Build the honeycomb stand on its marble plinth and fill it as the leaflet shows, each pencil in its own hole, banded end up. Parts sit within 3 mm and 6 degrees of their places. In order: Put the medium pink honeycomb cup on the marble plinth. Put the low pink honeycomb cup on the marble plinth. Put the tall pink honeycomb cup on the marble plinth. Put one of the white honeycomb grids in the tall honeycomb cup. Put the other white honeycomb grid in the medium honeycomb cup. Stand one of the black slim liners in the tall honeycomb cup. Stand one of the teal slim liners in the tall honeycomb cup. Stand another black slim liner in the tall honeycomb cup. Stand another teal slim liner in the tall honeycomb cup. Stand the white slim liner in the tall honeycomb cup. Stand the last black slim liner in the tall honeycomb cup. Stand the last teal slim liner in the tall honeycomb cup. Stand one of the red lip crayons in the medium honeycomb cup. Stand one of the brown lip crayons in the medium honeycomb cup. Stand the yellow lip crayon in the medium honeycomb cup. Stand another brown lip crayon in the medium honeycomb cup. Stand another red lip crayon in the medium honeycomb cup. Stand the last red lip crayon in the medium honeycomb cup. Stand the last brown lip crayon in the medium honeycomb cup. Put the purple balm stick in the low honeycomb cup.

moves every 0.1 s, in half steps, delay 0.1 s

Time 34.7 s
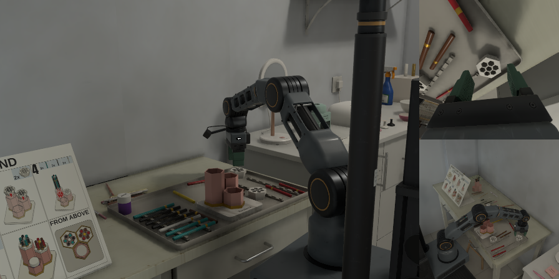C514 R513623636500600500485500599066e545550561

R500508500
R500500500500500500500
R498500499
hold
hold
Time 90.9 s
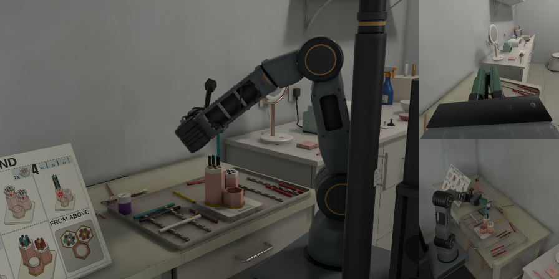C514 R498562565531489594595500469009e551521506

R500524500
hold
R500500500
hold
R500502500
R500510500
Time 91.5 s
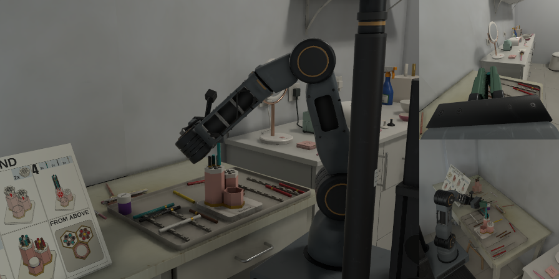C514 R498567565531489594595501469009e550522507

R500520500
R500540500
R500562500
R500576500
R502580501
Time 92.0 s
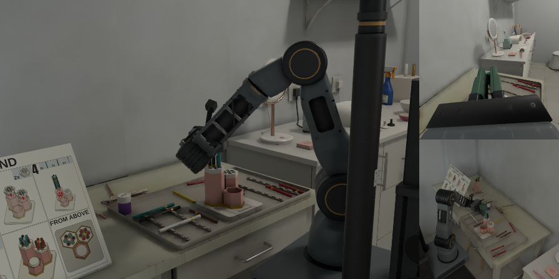C514 R498575565531489594595500469009e544523508

R502576501
R500566500
R500548500
R500530500
hold
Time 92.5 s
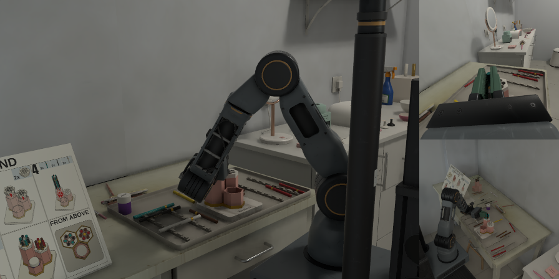C514 R498593565531489594595500469009e530529510

R500504500
hold
hold
R500500500500500500511
hold
hold
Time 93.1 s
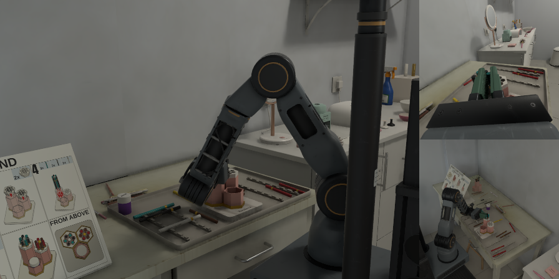C514 R498595565531489594595501469009e529530510

hold
hold
hold
R495494488
R491488475496500503500
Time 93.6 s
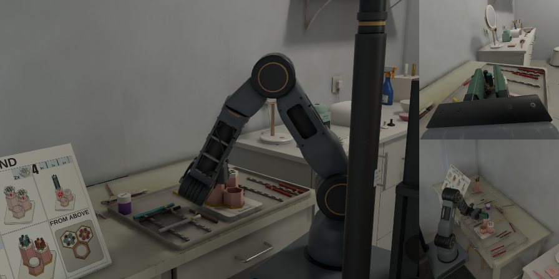C514 R498595565531489594595500469020e529530510

R489488474486504509500
R492494485479508514500
R492500489474510515500
R492506489472510519500
R490510488471510521500
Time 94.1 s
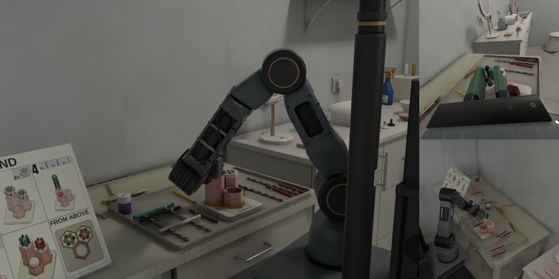C514 R495594559537511592592505462020e535527507

R490514488469510520500
R491516486469510520500
R491520486469512520500
R489524487470512518500
R489528487472510519500
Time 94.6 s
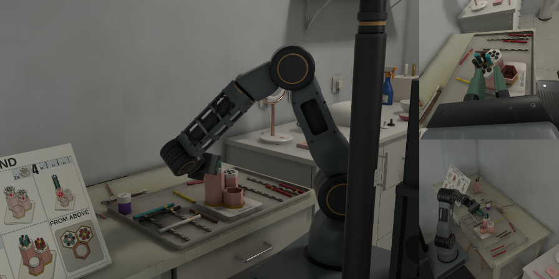C514 R493598556541540582587509452020e538525507

R490530485471510521500
R490530485471510521500
R489532487469510520500
R489534487469512520500
R489534487469512520500
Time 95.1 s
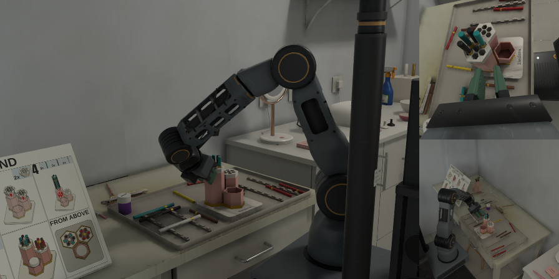C514 R490606552538567564580510441020e540525509

R489536487469510520500
R490534488469510520500
R490534488471510521500
R490534488471510521500
R492532489469510520500
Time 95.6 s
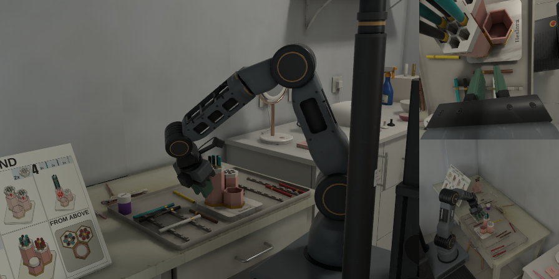C514 R487615549529588538572506431020e541525511

R493530492472510519500
R495528493475510516500
R497530494483506511500
R499532497490504506500
R500522500
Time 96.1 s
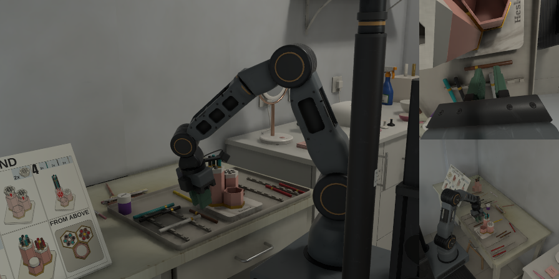C514 R485624547518597516566500425020e540525515

R500508500
hold
hold
R500512500
R500524500
R500528500
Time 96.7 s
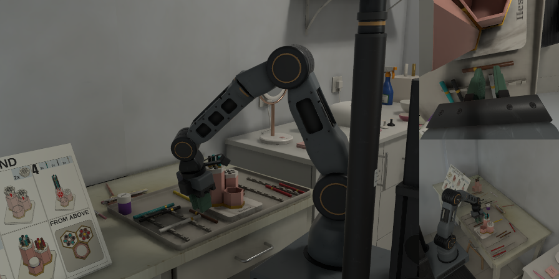C514 R485627547518597516566500425020e538526515

R500522500499498502500
R502512501
hold
R500500500
hold
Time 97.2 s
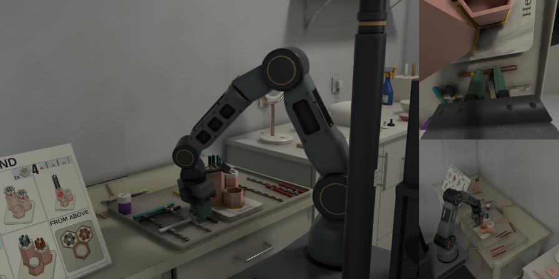C514 R485631547517597516566500425020e537527516

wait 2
R500500500500500500496
hold
R500500500500500500496
hold
R500500500500500500496
R500500500500500500496
hold
R500500500500500500497
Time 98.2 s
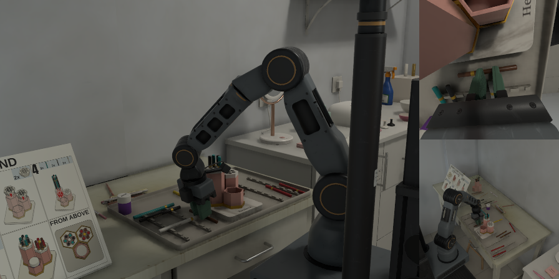C514 R485631547517597516566500425012e537527516

R500500500500500500497
R500500500500500500497
hold
hold
R500488500
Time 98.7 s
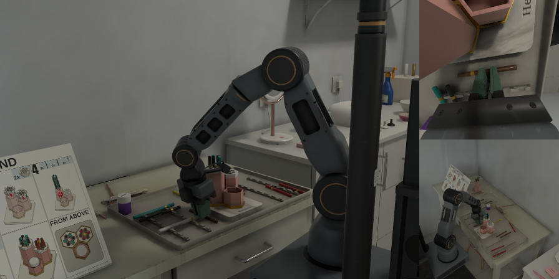C514 R485631547517597516566500425009e537527516

R500470500503500499500
R501450503509498496500
R501434507517494489500
R502428513525490484500
R503426515530490482500
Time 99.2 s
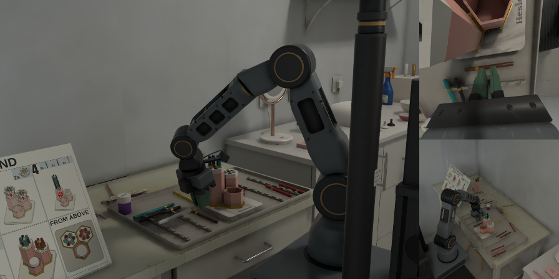C514 R485619548521594525569503428009e542525512

R505424516533490481500
R507422517533488481500
R508424518530488482500
R508424518530488482500
R509422521533490481500
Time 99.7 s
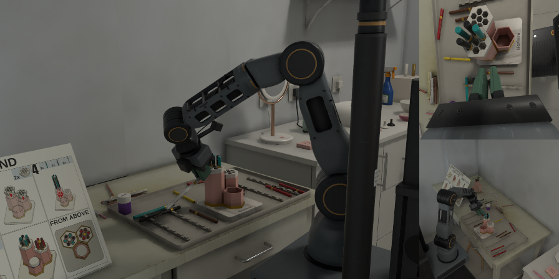C514 R487599552532579553577511437009e546523509

R512424520533490481500
R512426520531488480500
R512428520531488480500
R510430519533488481500
R510432519533490481500
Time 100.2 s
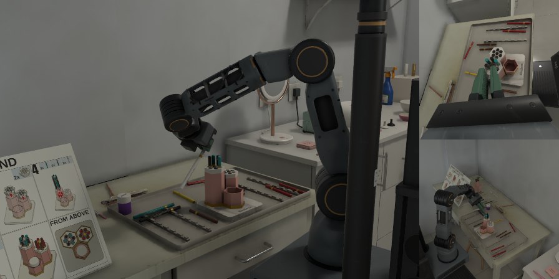C514 R490579558536554576585514450009e551522506

R510436519531490480500
R511440517530488482500
R510444515533488481500
R509450514533488481500
R506458514531488480500
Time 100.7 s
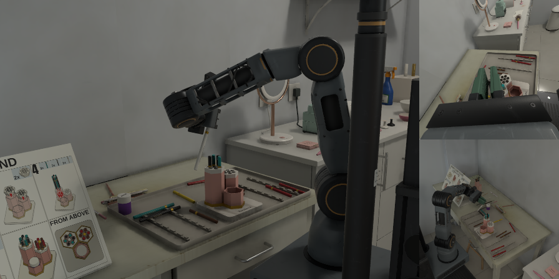C514 R493563562534524591592511463009e555521506

R507462513530490482500
R504470509532490483500
R503476506533488481500
R502482505530488482500
R499490506526490485500
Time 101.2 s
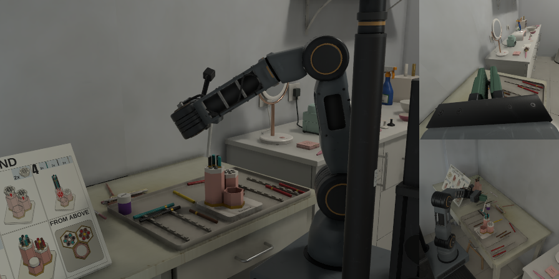C514 R494555565526494596596505474009e556520505

R499508506520494488500
R502528505513496493500
R500540504
R501544503
R500534500
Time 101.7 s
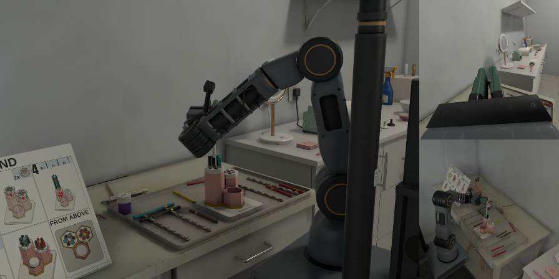C514 R494558566520477595598500480009e553521506

hold
hold
R502500501
hold
R500504500
R500512500
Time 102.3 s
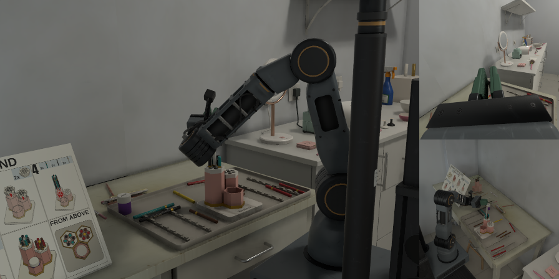C514 R494563566520477595598500480009e550522507

R500526500
R500542500
R499558502
R499572502
R500576500498500499500
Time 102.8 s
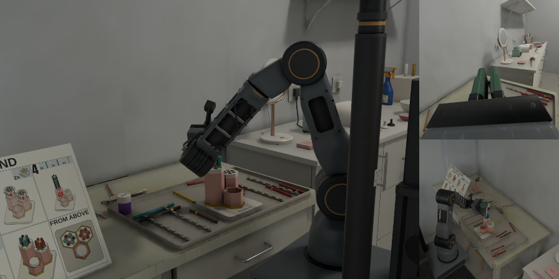C514 R494571566520477595598500480009e544523508

R501570498
R500552500
R500534500
R502520501
hold
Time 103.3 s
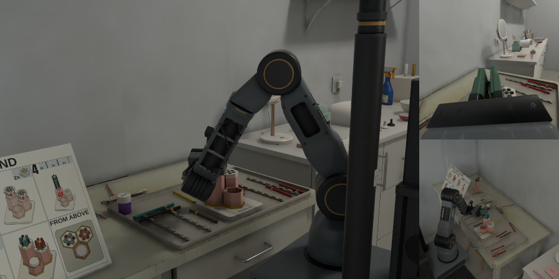C514 R494587566520477595598500480009e532529510

hold
hold
R500500500500500500511
hold
hold
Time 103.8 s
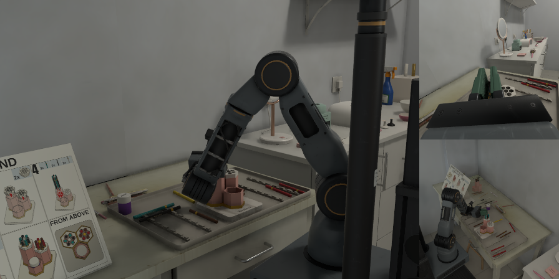C514 R494588566520478595598500480015e531529511

hold
hold
hold
hold
hold
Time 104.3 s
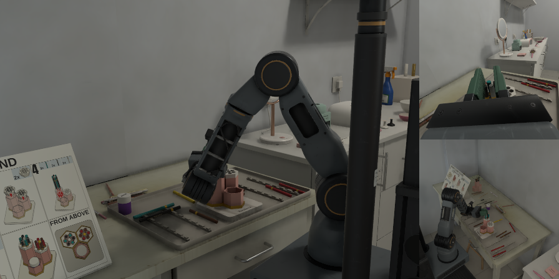C514 R494588566520478595598500480020e531529511

R496496486499502502500
R492494473495502502500
R490496472486504509500
R493500483476506515500
R491504491471508516500
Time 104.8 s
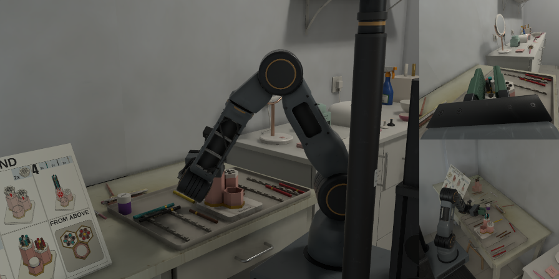C514 R493588561523485596597503477020e532528508

R489506494469510520500
R486510497467510519500
R486512497467510519500
R485516499467510519500
R482518500466510521500
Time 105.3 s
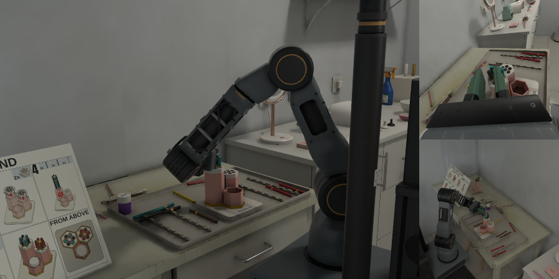C514 R489591560532521592593511465020e538526507

R481520501466510521500
R480520503467508519500
R479522505469508520500
R479524505469510520500
R478528504467510519500
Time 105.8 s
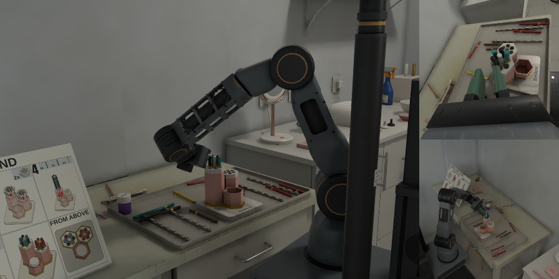C514 R484596561532550580588516455020e539525508

R478528504467508519500
R477528506466508521500
R477530506466510521500
R478532504467510519500
R478532504469510520500
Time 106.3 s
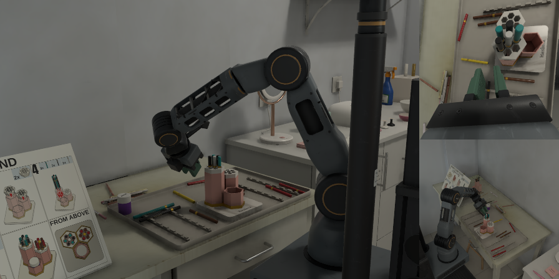C514 R477604562527579555580514441020e537527513

R479532505469510520500
R480534503467508519500
R480534503467508519500
R483534502466510521500
R486534501468510522500
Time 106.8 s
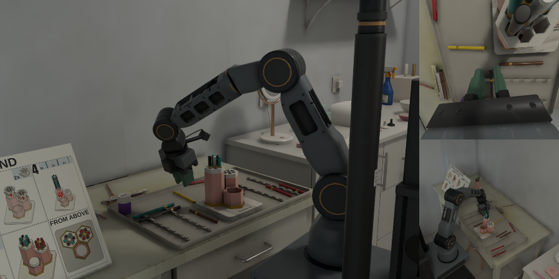C514 R472612563516594530573510432020e535528517

R487536500469510520500
R488538498470508518500
R489540499471508516500
R496540500480506512500
R497536501490502506500
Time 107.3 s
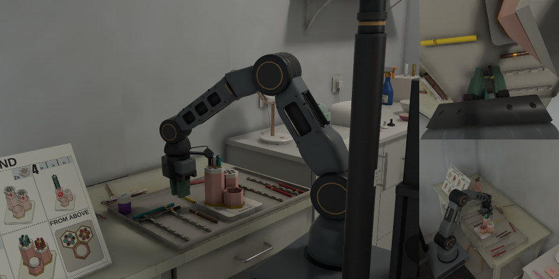C514 R469622563501600503565501424020e533531524

R500524500496500503500
hold
hold
hold
R498512499
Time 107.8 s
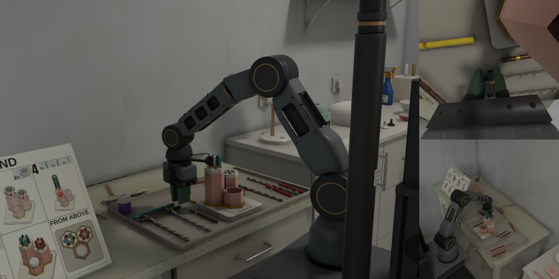C514 R469627563499600500565500424020e531532526

R498524499
R500526500
R500520500
hold
hold
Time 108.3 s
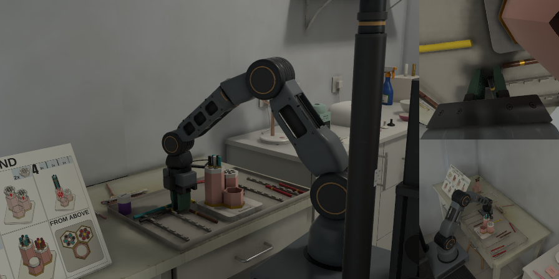C514 R469632562500600500565500424020e529534527

hold
R500500500
R500500500500500500496
hold
R500500500500500500496
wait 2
R500500500500500500496
hold
R500500500500500500496
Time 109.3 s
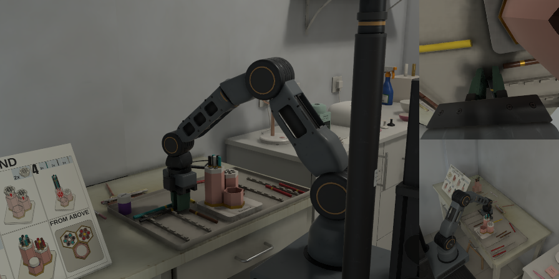C514 R469632562499600500565500424016e529534527

hold
R500500500500500500496
R500500500500500500497
R500500500500500500497
hold
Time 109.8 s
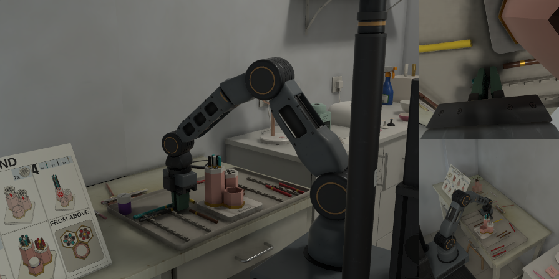C514 R469632562499600500565500424009e529534527

hold
R502496501
R502480501
R502462501504500497500
R504444502514496491500
R504432505521492486500
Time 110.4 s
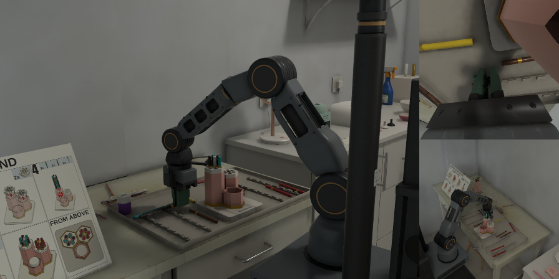C514 R469628563500600501565501424009e531532526

R511424506527492483500
R515424506529490479500
R518424505531490480500
R519426503531490480500
R522424501529492479500
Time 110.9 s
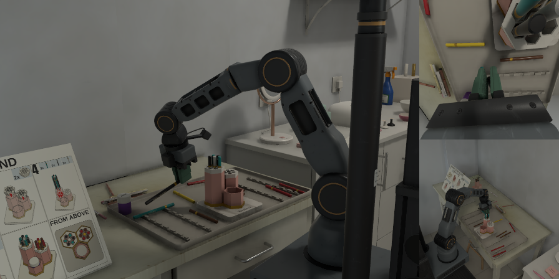C514 R472608564514596525572508431009e536528519

R526424502530492478500
R528424503529490479500
R529424502529490479500
R530426500531490480500
R530430500531490480500
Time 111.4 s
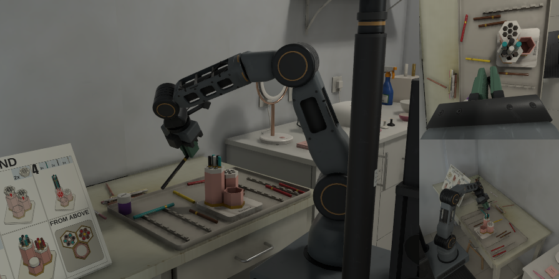C514 R480586564528579554580512441009e544524511

R530432498529490479500
R528436499529492479500
R528440499531492480500
R526444498532492478500
R527448496530490478500
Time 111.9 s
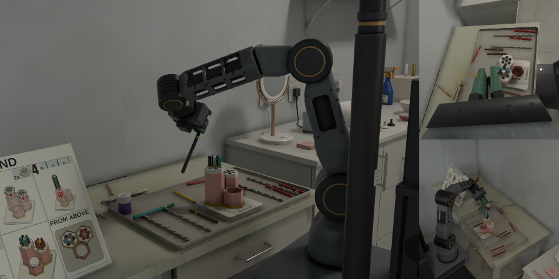C514 R487569564535555576587512452009e551521507

R522454496529490479500
R522458498531490480500
R517464498531490480500
R515474497529492479500
R512480495529492479500
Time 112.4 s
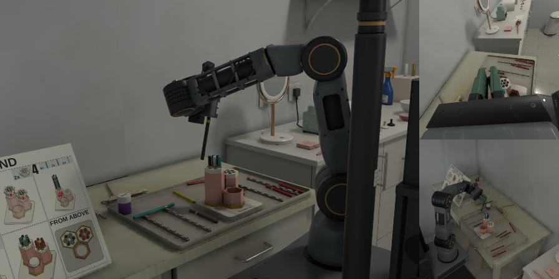C514 R493557563534525591593506463009e556520505

R508488498527492483500
R506498501524492485500
R503520504515496490500
R501538503507498495500
R501542503
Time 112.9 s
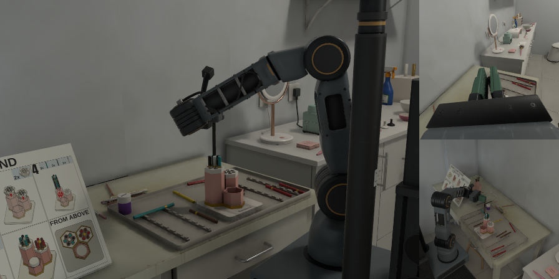C514 R495558563531502595595501469009e555521505

R502540501
R502524501
hold
R500500500
hold
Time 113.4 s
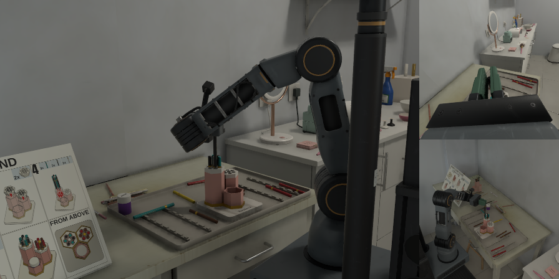C514 R495565563531501595595501469009e552521506

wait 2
R500510500
R500522500
R500542500
R500560500
R500576500
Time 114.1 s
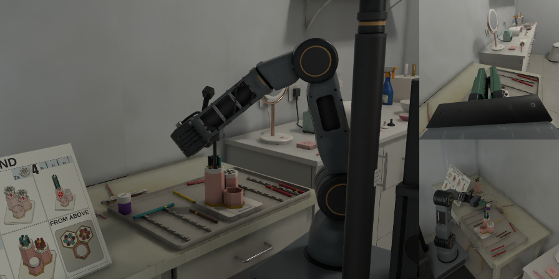C514 R495569563531501595595501469009e550522506

R500582500
R502576501
R502566501
R500546500
R500530500
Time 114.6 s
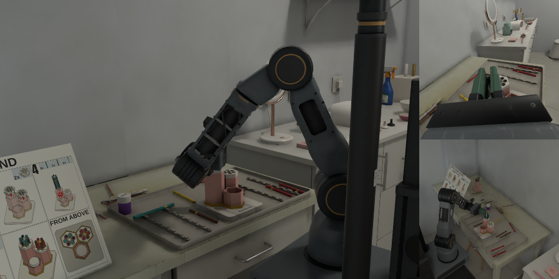C514 R495591563531501595595501469009e535527508

R500512500500500500500
R500504500
hold
hold
R500498500500500500511
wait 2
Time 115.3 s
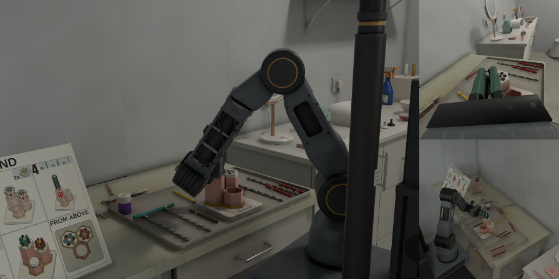C514 R495593563531501595595500469009e534528509

hold
hold
hold
hold
hold
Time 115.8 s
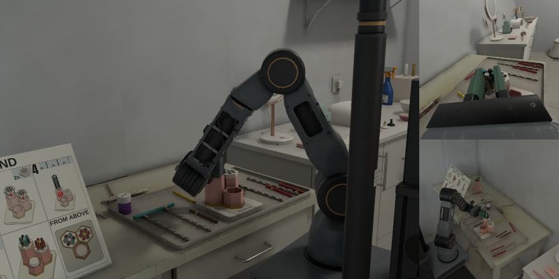C514 R495593563531501595595500469020e534528509

hold
R496494486497500501500
R491490475496502503500
R488492476489504508500
R487498486480506512500
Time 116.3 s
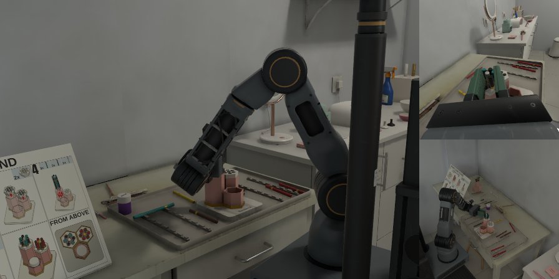C514 R494592560532503595595501468020e535527507

R485502494474508518500
R483508498472508519500
R478514502469510520500
R475516505469510520500
R473520508469510520500
